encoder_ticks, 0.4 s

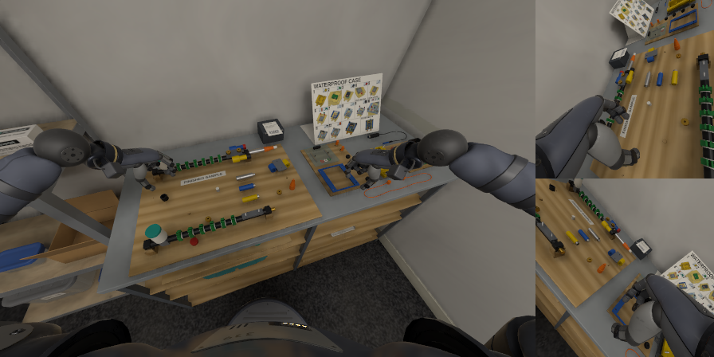R joints 65 76 -68 120 79 -54 9, 481 -277 200, 0 0 -100, 82 57 0, 25, tips 15 19 124, 15 75 126, 6 43 74, -10 40 66, -22 39 60. L joints 26 75 -22 118 79 -64 3, 477 325 211, 0 0 -100, -86 51 0, 52, tips 15 -13 124, 24 -80 125, 6 -80 125, -10 -40 66, -21 -39 59. Torso joints 784. Base. Head 0 50. Camera 127 0 631, 64 0 -77, 0 -100 0
2790,2918,1277,3409,2946,1430,2147,25,15,19,124,15,75,126,6,43,74,-10,40,66,-22,39,60,2350,2900,1800,3390,2942,1321,2083,52,15,-13,124,24,-80,125,6,-80,125,-10,-40,66,-21,-39,59,784,0,0,2048,2046,2617

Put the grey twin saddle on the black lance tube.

2791,2916,1277,3409,2944,1428,2149,25,15,19,124,15,74,126,6,43,74,-10,40,65,-21,39,59,2347,2902,1801,3389,2945,1324,2081,52,15,-13,125,23,-80,126,6,-80,125,-10,-40,65,-22,-39,59,784,0,0,1934,2048,2617
